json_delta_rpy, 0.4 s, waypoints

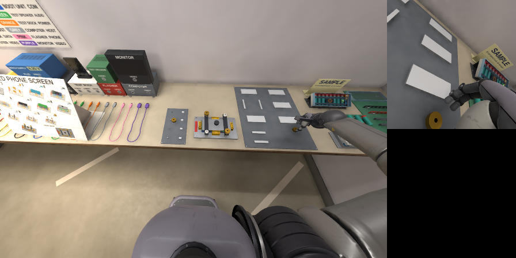R 507 -523 46, 0 0 -100, 87 -50 0, 41, tips 13 12 104, 20 66 105, 5 66 105, -8 34 55. Base. Head 2 58. Camera 120 0 599, 53 2 -85, 4 -100 0

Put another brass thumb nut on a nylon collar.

{"arm": {"position": {"x": 2.3, "y": -6.3, "z": -17.7}, "rotation": {"roll": -0.2, "pitch": -0.2, "yaw": -0.1}, "thumb": {"thumb_x": 0.1, "thumb_y": -0.2, "thumb_z": 0.0}, "index": {"index_x": 0.0, "index_y": 0.2, "index_z": 0.0}, "middle": {"middle_x": 0.8, "middle_y": -0.1, "middle_z": -0.1}, "ring": {"ring_x": 0.0, "ring_y": 0.0, "ring_z": 0.1}}, "base": {"forward": -0.2, "left": 0.1, "turn_left": 0.0}}
